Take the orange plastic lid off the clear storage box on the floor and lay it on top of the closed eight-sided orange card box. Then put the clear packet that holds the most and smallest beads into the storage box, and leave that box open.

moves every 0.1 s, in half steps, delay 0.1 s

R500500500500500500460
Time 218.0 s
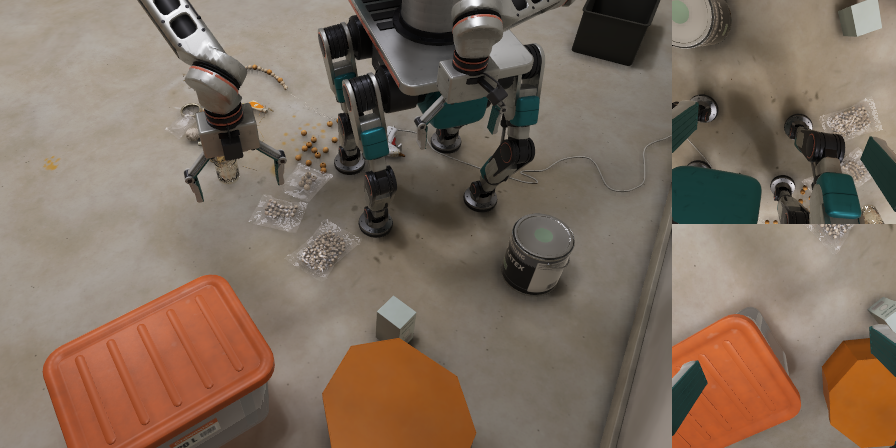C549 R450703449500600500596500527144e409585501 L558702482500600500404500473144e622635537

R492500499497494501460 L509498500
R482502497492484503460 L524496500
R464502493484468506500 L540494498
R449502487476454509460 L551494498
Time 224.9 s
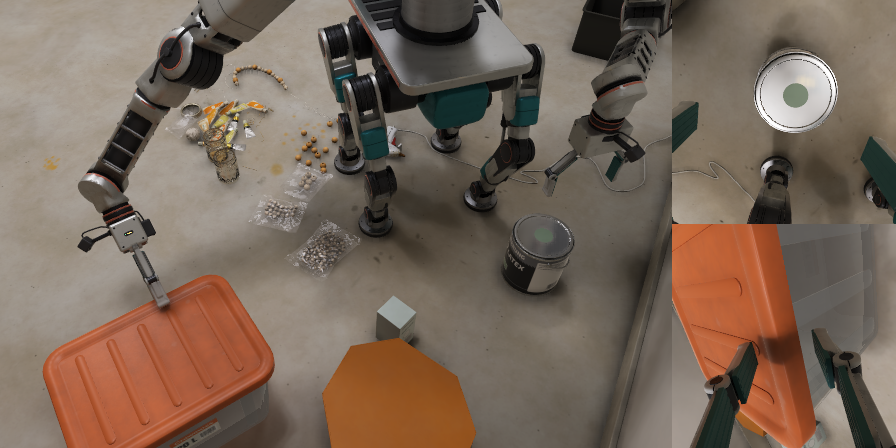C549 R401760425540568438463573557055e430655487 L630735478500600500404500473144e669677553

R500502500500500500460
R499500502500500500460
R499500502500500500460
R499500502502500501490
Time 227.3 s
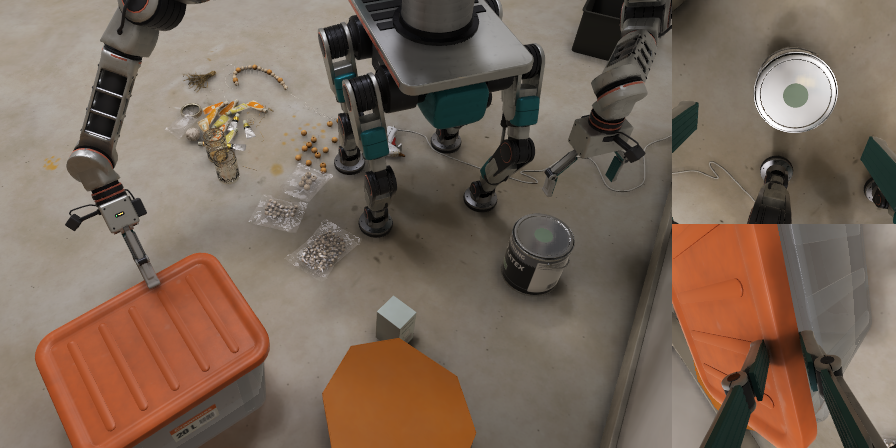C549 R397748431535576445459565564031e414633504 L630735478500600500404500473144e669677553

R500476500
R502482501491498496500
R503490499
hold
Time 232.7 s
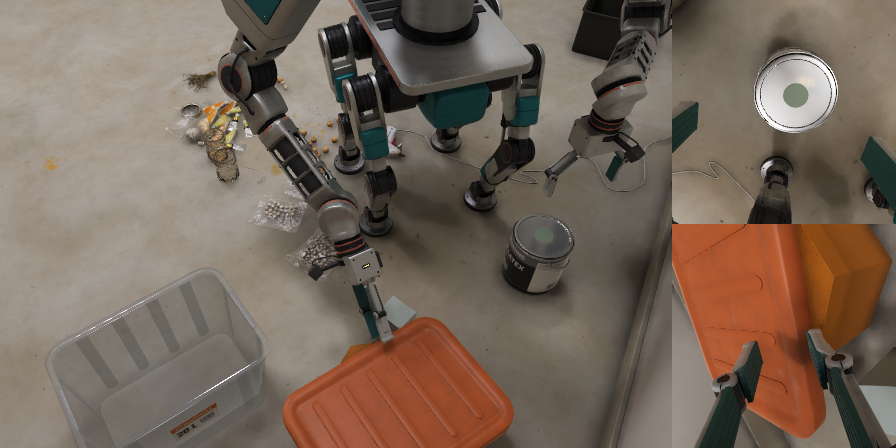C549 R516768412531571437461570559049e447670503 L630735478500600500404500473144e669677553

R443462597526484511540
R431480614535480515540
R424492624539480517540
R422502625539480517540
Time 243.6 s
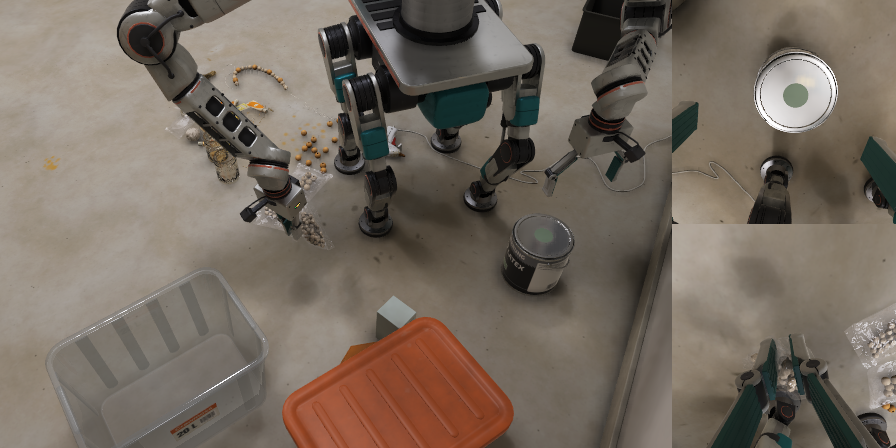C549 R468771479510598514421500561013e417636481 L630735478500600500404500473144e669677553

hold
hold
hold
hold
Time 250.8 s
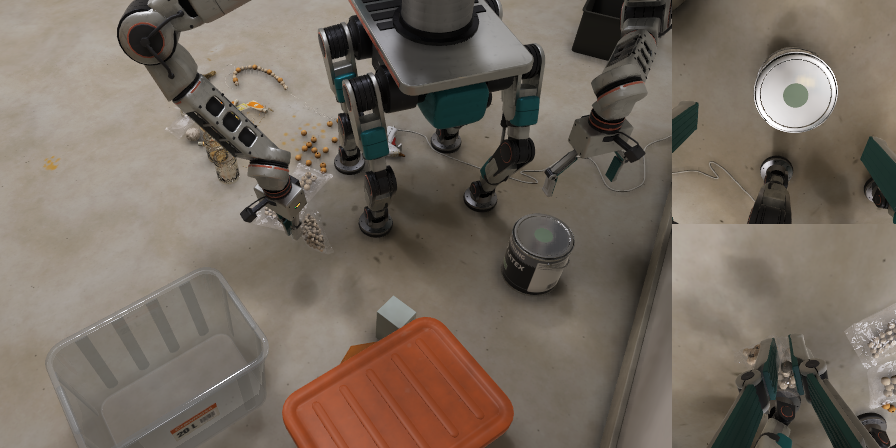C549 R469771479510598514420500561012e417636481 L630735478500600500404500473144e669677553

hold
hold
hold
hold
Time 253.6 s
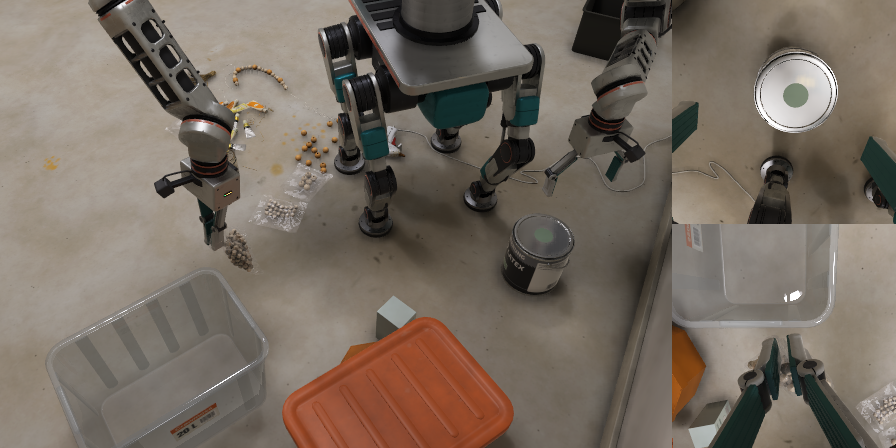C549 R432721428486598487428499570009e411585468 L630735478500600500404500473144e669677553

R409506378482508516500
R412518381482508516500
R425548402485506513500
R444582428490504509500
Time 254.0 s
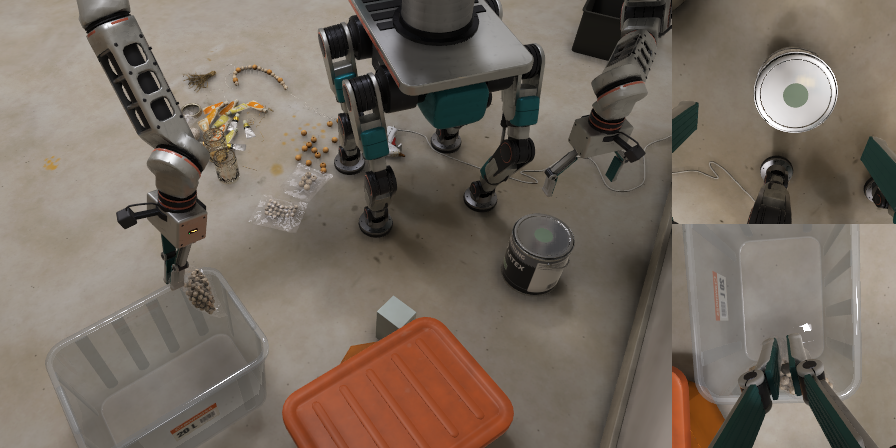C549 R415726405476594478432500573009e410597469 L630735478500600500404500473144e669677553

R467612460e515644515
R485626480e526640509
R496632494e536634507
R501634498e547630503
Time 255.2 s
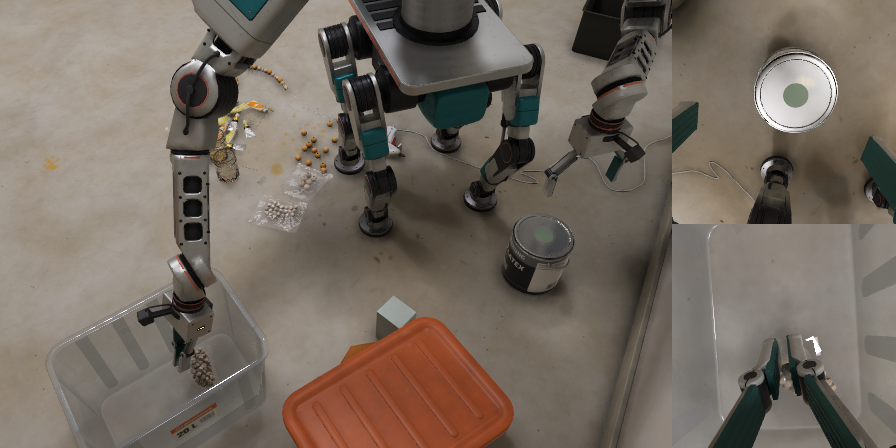C549 R411789401475594476432500574009e444660464 L630735478500600500404500473144e669677552

R503530499
hold
hold
hold
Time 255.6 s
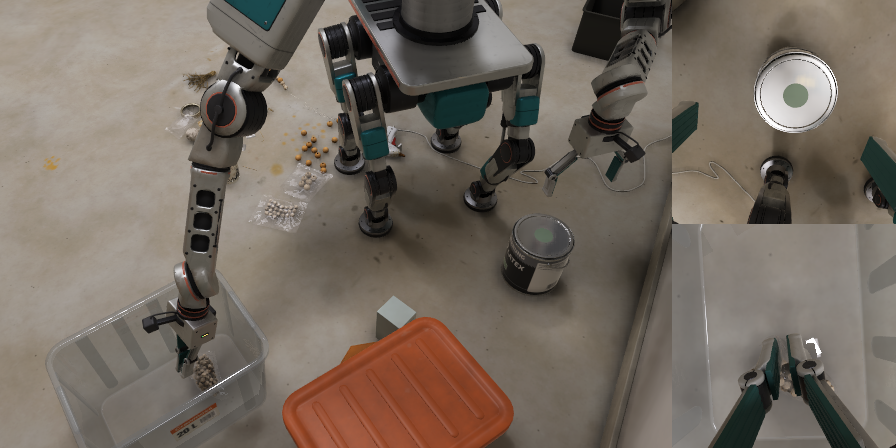C549 R411793400474594476432500573008e452664461 L630735478500600500404500473144e669677553

hold
hold
hold
R500500500499500502500
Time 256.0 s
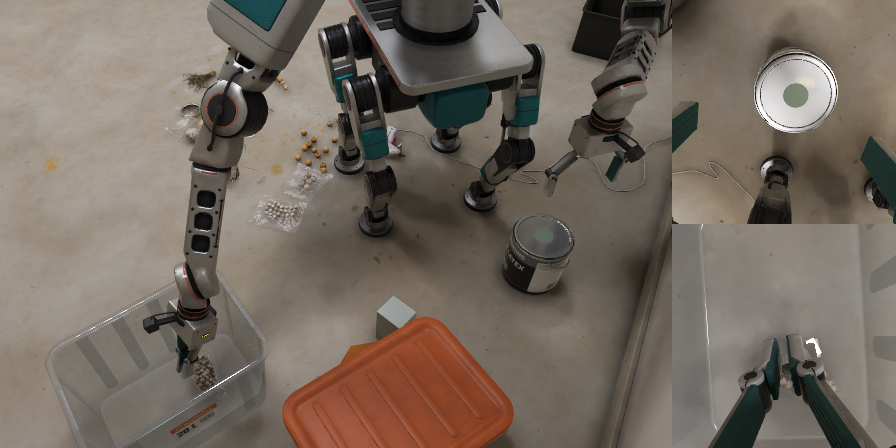C549 R411793400474594476432500573008e452664461 L630735478500600500404500473144e669677553

hold
R500500500500500500540
R500500500500500500540
R500500500500500500540
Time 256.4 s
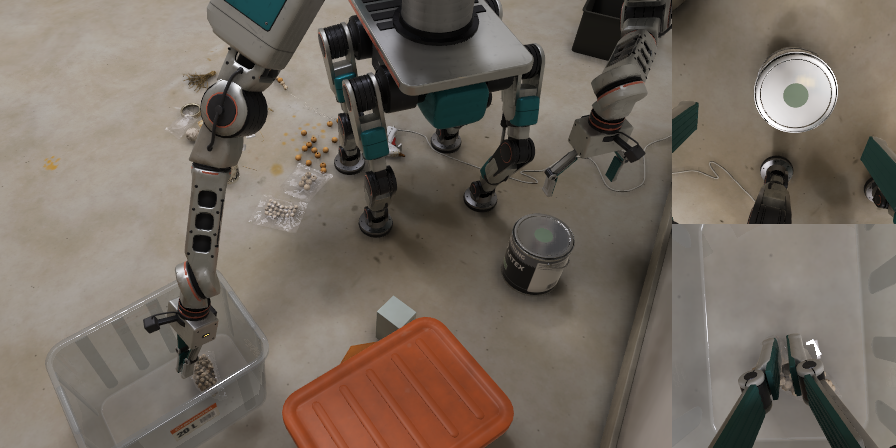C549 R411793400474593476432500573025e452664461 L630735478500600500404500473144e669677553

R500500500500500500540
R500500500500500500534
hold
hold
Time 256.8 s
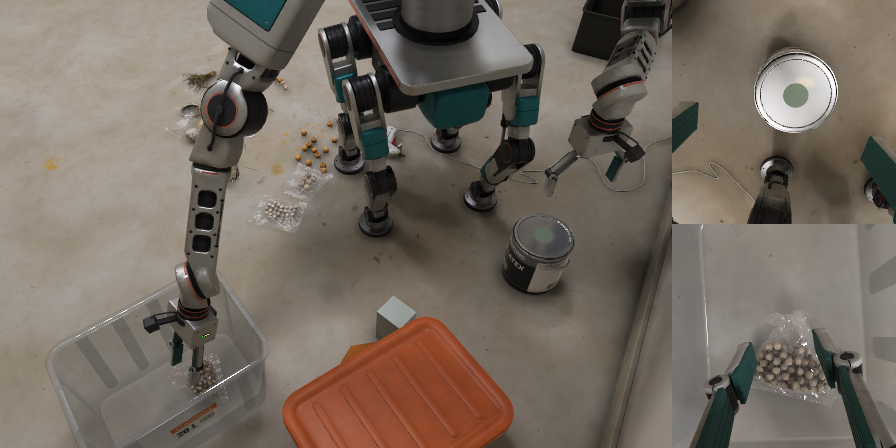C549 R411793400474593476432500573070e452664461 L630735478500600500404500473144e669677553

hold
R500496500
R502480501
R505460504
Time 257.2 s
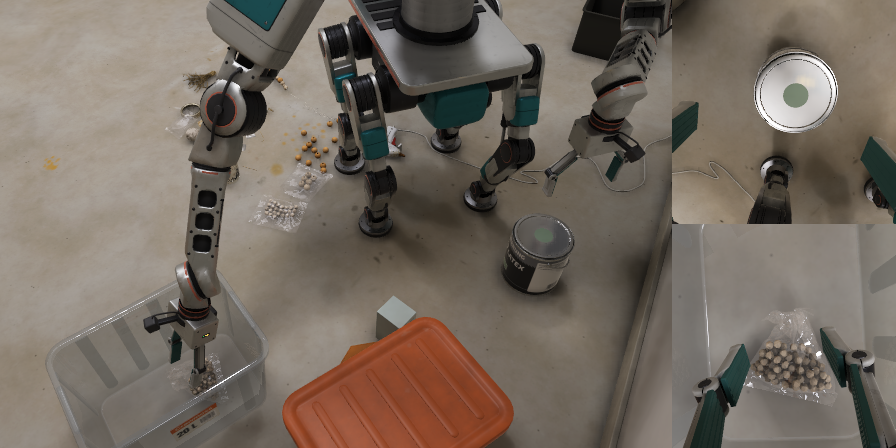C549 R411792400474593476432500573070e449663462 L630735478500600500404500473144e669677553

R507434509
R510414511
R514398513
R519386517
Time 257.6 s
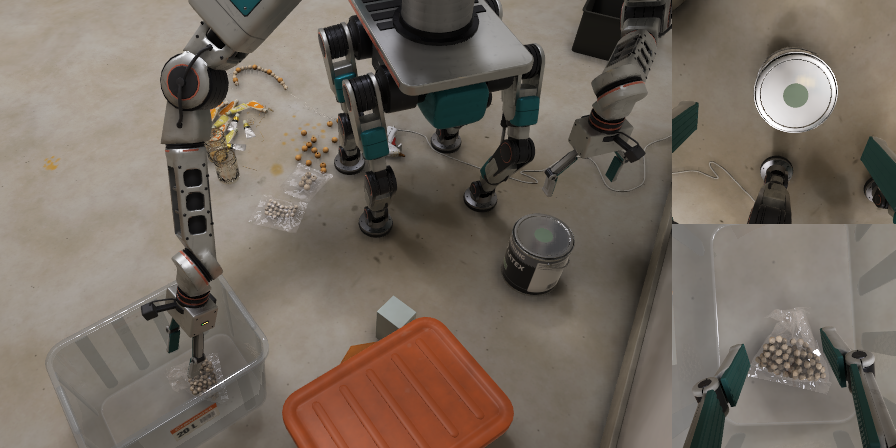C549 R413775402473593475432500573070e431650470 L630735478500600500404500473144e669677553

R524380521e414386517
R528378525
R534380532
R539382536
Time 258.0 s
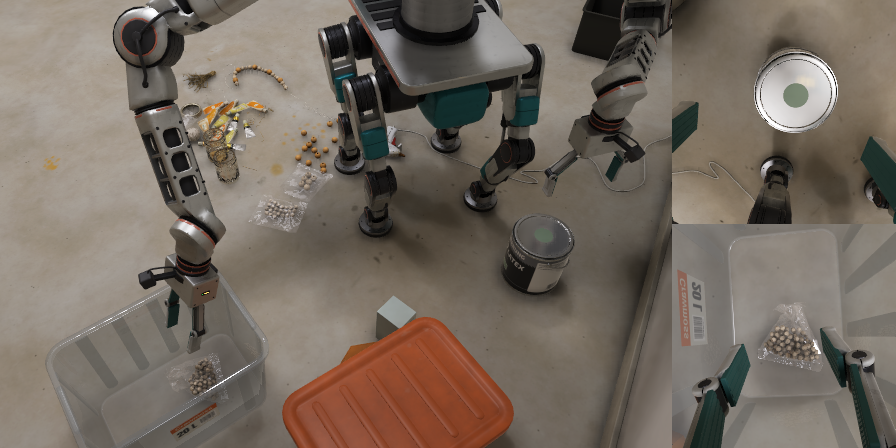C549 R418756406473593475432500573070e416629472 L630735478500600500404500473144e669677553

R542384538
R545388541
R543394541503500499500
R537408536
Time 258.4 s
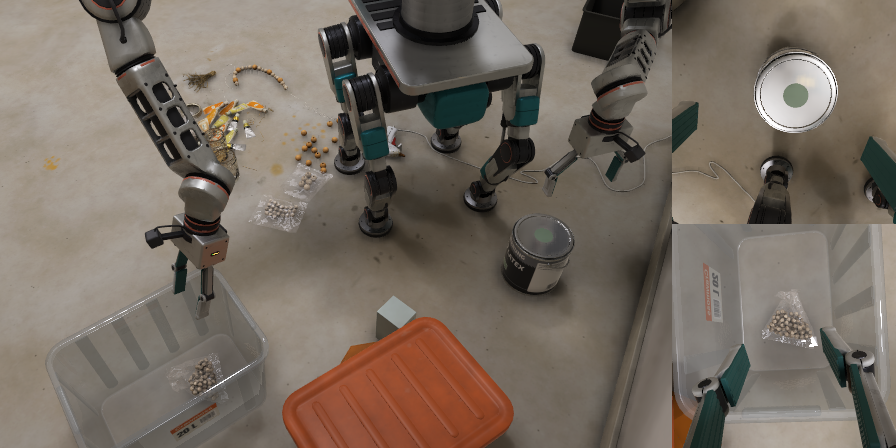C549 R426733414473593475432500573070e410608471 L630735478500600500404500473144e669677553

R527430527
R515462515
hold
hold
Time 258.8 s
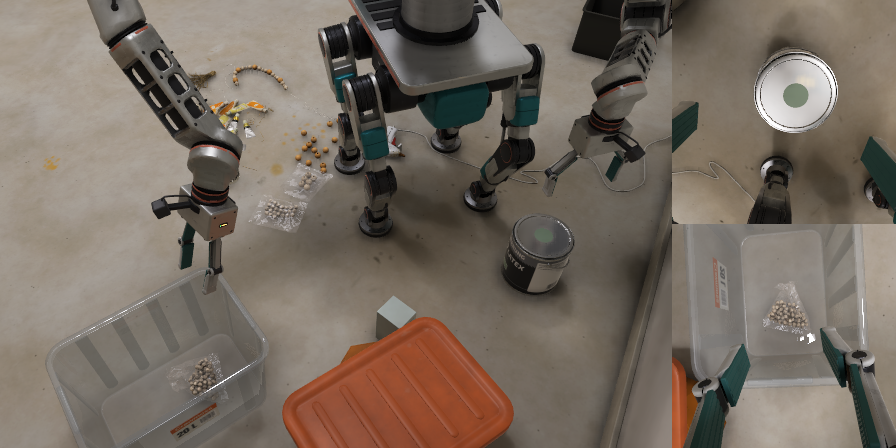C549 R429726417473593475432500573070e410599470 L630735478500600500404500473144e669677553

hold
hold
hold
hold
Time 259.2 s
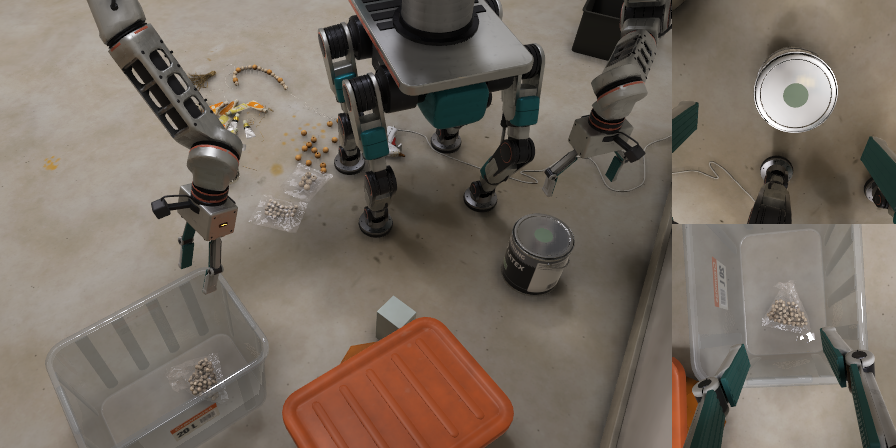C549 R429726417473593476432500573070e410599470 L630735478500600500404500473144e669677553

hold
hold
hold
hold
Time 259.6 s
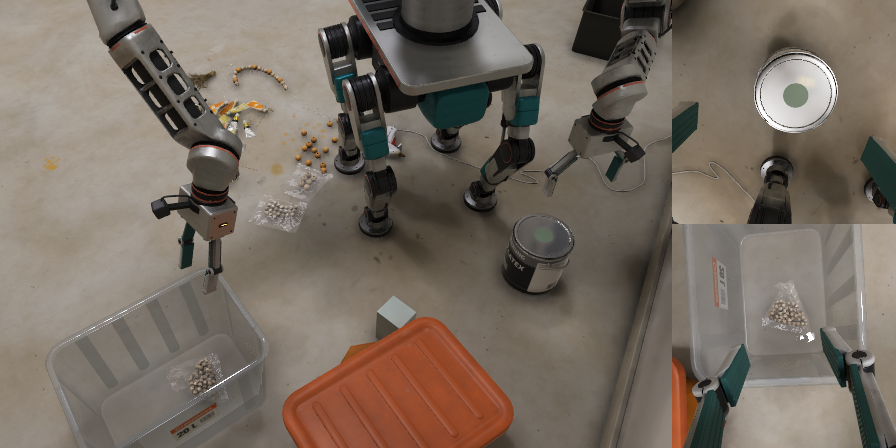C549 R429726417474593476432500573070e410599470 L630735478500600500404500473144e669677553

done
